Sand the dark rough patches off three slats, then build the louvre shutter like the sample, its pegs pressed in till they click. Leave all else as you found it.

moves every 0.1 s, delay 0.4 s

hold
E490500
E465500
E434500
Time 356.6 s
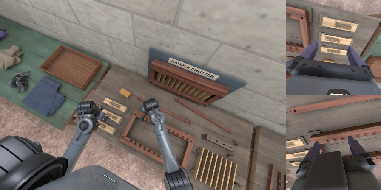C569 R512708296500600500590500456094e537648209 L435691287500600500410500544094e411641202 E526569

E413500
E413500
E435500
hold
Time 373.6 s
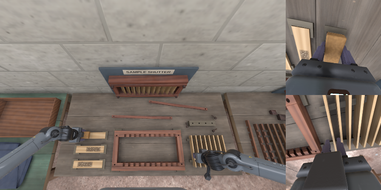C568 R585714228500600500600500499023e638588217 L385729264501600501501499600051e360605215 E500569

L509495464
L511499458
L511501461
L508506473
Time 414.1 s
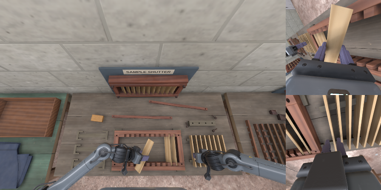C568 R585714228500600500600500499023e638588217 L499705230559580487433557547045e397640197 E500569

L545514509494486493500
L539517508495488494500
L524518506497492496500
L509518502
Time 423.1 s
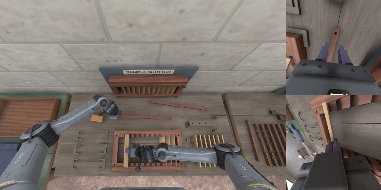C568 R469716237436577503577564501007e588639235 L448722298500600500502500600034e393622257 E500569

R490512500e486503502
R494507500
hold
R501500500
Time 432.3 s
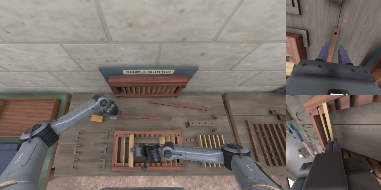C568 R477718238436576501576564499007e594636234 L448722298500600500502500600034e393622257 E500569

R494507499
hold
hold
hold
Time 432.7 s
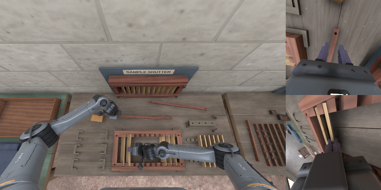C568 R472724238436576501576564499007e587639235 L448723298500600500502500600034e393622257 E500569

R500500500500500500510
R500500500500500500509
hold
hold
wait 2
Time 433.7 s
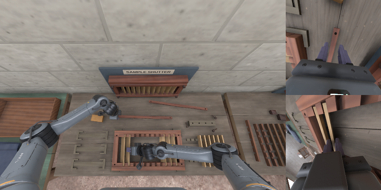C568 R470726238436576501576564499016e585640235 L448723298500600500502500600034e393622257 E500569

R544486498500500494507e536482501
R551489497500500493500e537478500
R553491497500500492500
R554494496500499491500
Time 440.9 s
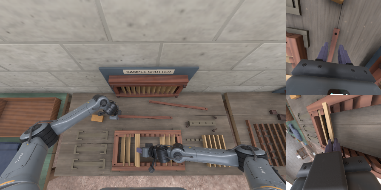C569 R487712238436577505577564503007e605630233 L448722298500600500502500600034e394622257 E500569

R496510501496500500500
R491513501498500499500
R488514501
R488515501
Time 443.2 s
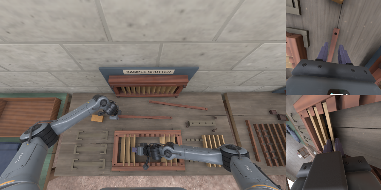C568 R481724238436577501577564499016e593637233 L448722298500600500502500600034e393622257 E500569

R553493496500500492500
R553494497500500492500
R554495496499500491500
R555497496500500491500
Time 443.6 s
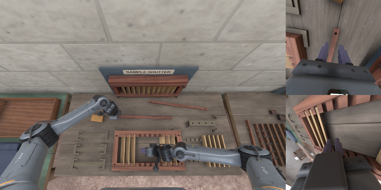C568 R499718237443582501582557499021e607629233 L448723298500600500502500600034e393622257 E500569

R554498497500500491500e525470492
R554498496500500491500e522470493
R554498497500500491500
R554498496500500491500
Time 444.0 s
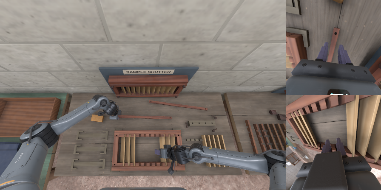C569 R523715234454589501589546499023e621617229 L448723298500600500502500600034e393622257 E500569

R554498496500500491500
R555498496500500491500
R555498496500500491500
R555499496500500491500
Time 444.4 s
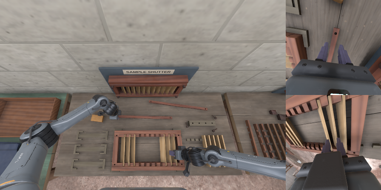C568 R548714233467594501594533499023e631603224 L448722298500600500502500600034e393622257 E500569

R555500496500500491500
R555501496500500491500
R553502496500500492500
R551503496500500492500
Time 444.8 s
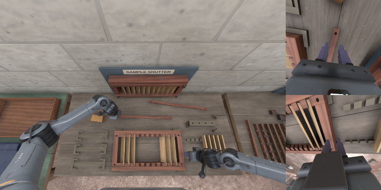C568 R572713230480598501598520499023e638590218 L448722298500600500502500600034e393622257 E500569

R544503497500500493500
R532503498500500494500
R519502499500500496500
R507501500
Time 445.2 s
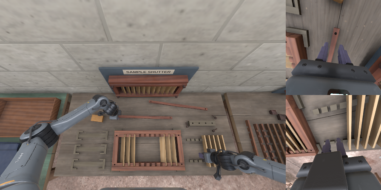C569 R596713228493600500600507499023e641580213 L448722298500600500502500600034e393622257 E500569

hold
hold
hold
hold
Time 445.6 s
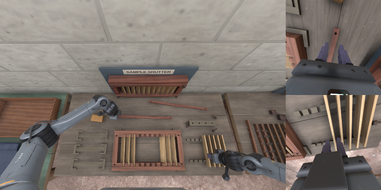C569 R608714227500600500600500499023e641577211 L448722298500600500502500600034e393622257 E500569

R500506507
R500512515
R499517517
R500520514
R500519508
R500514503e496511509
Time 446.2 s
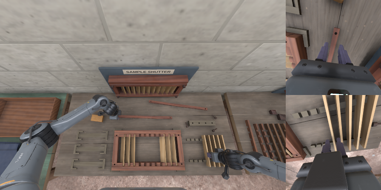C569 R609716229500600500600500499023e641578212 L448723298500600500502500600034e393622257 E500569

R500508500
hold
hold
R500499499500500500477
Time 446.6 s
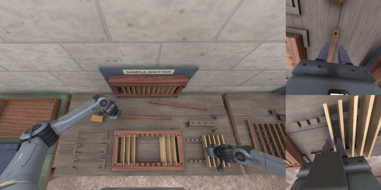C568 R609724234500600500600500499023e639586216 L448722298500600500502500600034e393622257 E500569

hold
R500500500
hold
hold
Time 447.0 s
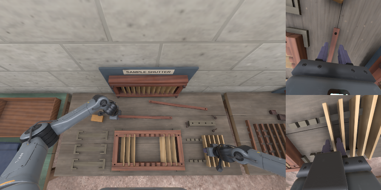C569 R609726234500600500600500499023e638588217 L448723298500600500502500600034e393622257 E500569

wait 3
R500489500
R498477500
R487471501500500503500
R472471501500500505500
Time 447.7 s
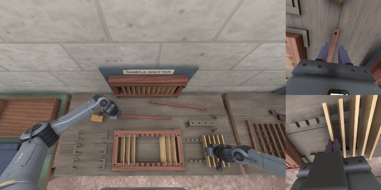C569 R609726234500600500600500499007e638587217 L448723298500600500502500600034e393622257 E500569

R459477501500500507500
R452483501500500509500
R448487501501499510500
R447489501501499510500
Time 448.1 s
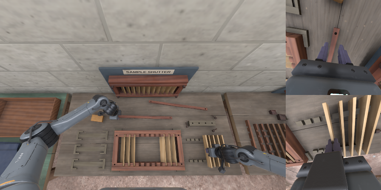C569 R608719234500600500600500499007e640581215 L448723298500600500502500600034e393622257 E500569

R447492501501500509500
R447495501501500509500
R446497501500500510500
R447497501500500510500
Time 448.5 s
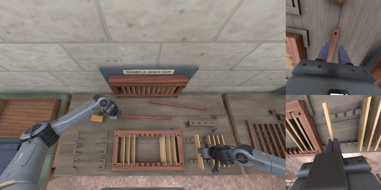C569 R586709235486599501599514500007e640580215 L448723298500600500502500600034e393622257 E500569

R447497501501499510500e489524515
R447497501501500510500
R447496502501500510500
R447497500500500510500
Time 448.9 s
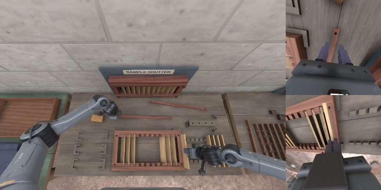C569 R562706236472596502596528500007e638589219 L448723298500600500502500600034e393622257 E500569

R447500501501500509500
R447502502501499509500
R448504501501499510500
R449507501501500510500e474530509
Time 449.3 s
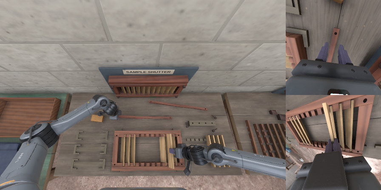C568 R538705237458591503591542501007e632600225 L448722298500600500502500600034e393622257 E500569

R452511501500500509500e471529509
R457514501500500508500e472526506
R474516501
R490517499501500502500
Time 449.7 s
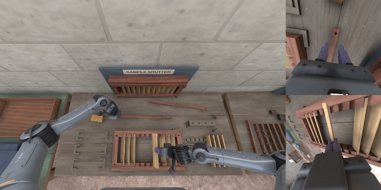C569 R515705238445583504584555502007e623614229 L448722298500600500502500600034e393622257 E500569

R499511497
R501505494500500500500
R500504497498500500500
R499506500496500500500
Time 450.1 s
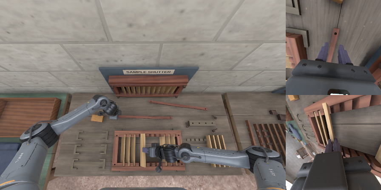C568 R497712238436577504577564502007e611626232 L447723298500600500502500600034e394622257 E500569

R495510500496500499500
R491513501498500499500
R488515501
R488515501
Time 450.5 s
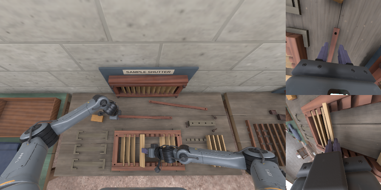C569 R496715237435576504576565502007e610627231 L448723298500600500502500600034e393622257 E500569

R489514500500500500500
R490512500
R494507500
hold
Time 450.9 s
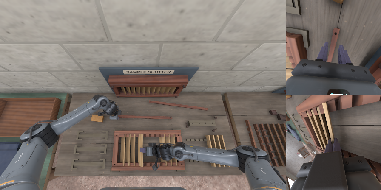C569 R493721238436577501577564499007e605631232 L448723298500600500502500600034e393622257 E500569

hold
R501500500500500500510
R500500500500500500509
hold
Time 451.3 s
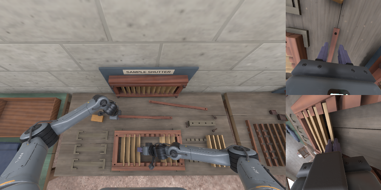C569 R488726238436577501577564499007e599634232 L448723298500600500502500600034e393622257 E500569

hold
hold
hold
R501499500
R508491500
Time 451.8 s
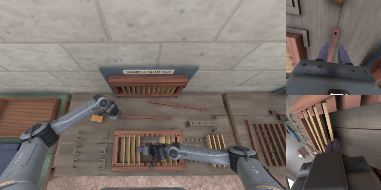C568 R488726238436577501577564499007e599634232 L448723298500600500502500600034e393622257 E500569

R519484500500500499504e519486503
R533483499500500496500
R544486498500500494507
R550489497500500493500
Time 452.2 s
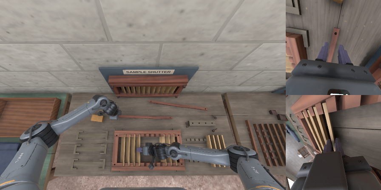C568 R488726238436577501577564499016e600634232 L448723298500600500502500600034e393622257 E500569

R553491497500500492500
R553494497500500491500e529471495
R553495497500500491500
R553496497500500491500
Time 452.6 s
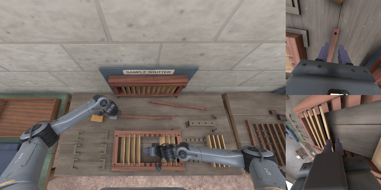C568 R502719237440580501580560499016e611626231 L448723298500600500502500600034e393622257 E500569

R554497496500499491500
R554498497500500491500
R554498497500500491500
R554498496500500491500
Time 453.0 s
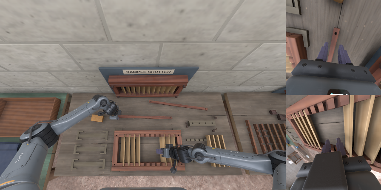C568 R526715235451587501587549499023e624613228 L448722298500600500502500600034e393622257 E500569

R554498497500500492500
R554498497500500492500
R554498497500500491500
R554499497500500491500
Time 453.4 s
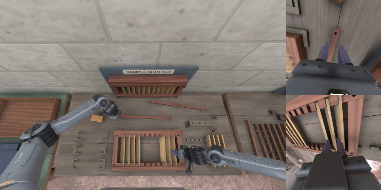C568 R550714234464593501593536499023e633599222 L448722298500600500502500600034e393622257 E500569

R554500497500500491500
R555501497500500491500
R554501497500500491500
R552502497500500491500
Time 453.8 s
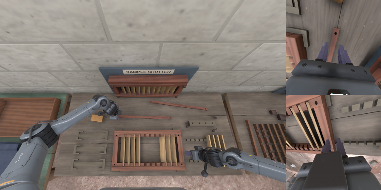C568 R574713232476597501597524499023e639587216 L448722298500600500502500600034e393622257 E500569

R548503497500500492500
R537503498500500494500
R526502499500500495500
R513501499
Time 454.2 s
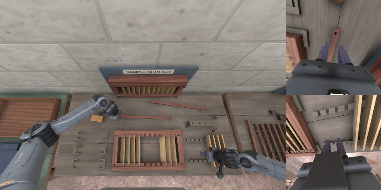C569 R599713230490599500599510499023e641578212 L448722298500600500502500600034e393622257 E500569

hold
hold
hold
hold
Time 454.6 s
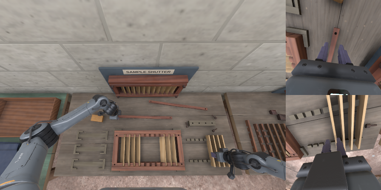C569 R616714229499600500600501499023e641575211 L448722298500600500502500600034e393622257 E500569

hold
R500507507
R500514513
R499518513
R499519510e496517511
R500518506
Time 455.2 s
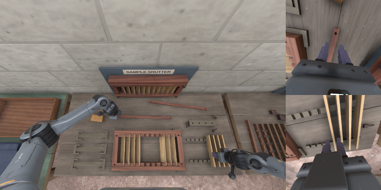C569 R617714229500600500600500499023e642574211 L448722298500600500502500600034e393622257 E500569

R500514504
R500508499
hold
hold
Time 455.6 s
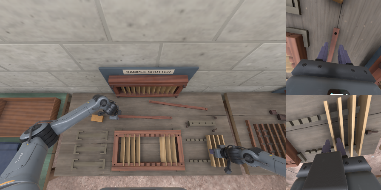C568 R617722233500600500600500499023e640582214 L448722298500600500502500600034e393622257 E500569

R500499500500500500477
hold
hold
hold
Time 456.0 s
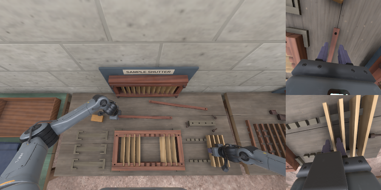C569 R617726234500600500600500499023e639585216 L448722298500600500502500600034e393622257 E500569

hold
hold
hold
hold
hold
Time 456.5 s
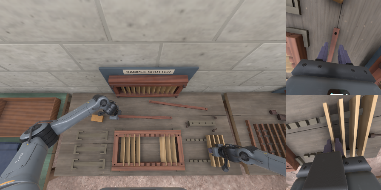C568 R617725234500600500600500499015e639585216 L448722298500600500502500600034e393622257 E500569

hold
R500489500
R498478500
R486474500500500503500
R471475501500500506500
R459482501500500507500
R451489501501500509500
